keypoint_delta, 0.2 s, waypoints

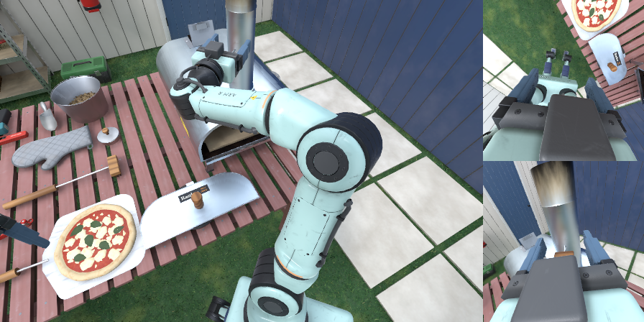R -26 318 585, 34 1 94, 94 0 -34, 75. L -316 348 56, 0 100 0, 32 0 95, 94. Camera 791, 0 82 58, 100 0 0

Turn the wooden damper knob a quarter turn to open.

R490527511524497498509497489 L500500500
